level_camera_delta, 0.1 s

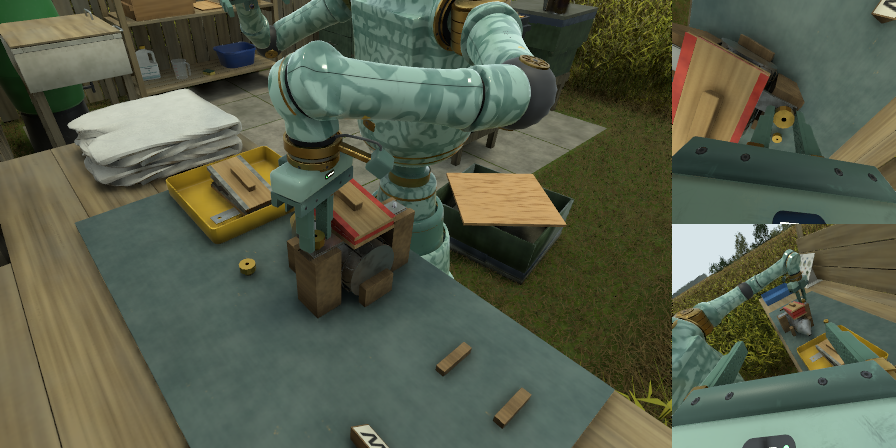R -164 161 975, 39 21 -90, -92 13 -37, 110. L -29 362 446, -1 100 0, -57 -1 -82, 27. Base. Camera 1397, 0 61 79, 100 0 0

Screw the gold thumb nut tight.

R500500500 L500501501499559500489 B500500500
